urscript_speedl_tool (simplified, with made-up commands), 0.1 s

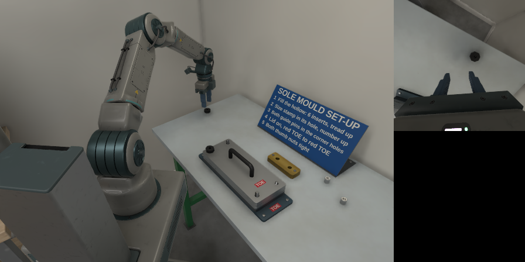R -7 613 1057, 0 100 0, 46 0 89, 45. Base. Camera 711, -5 59 80, 100 9 0

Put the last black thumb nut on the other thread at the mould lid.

speedl(in_tool([0.041, 0.113, 0.044, -0.03, -0.07, -0.70]), a=5)
rq_move(150)
set_base([0.000, 0.000, 0.00])
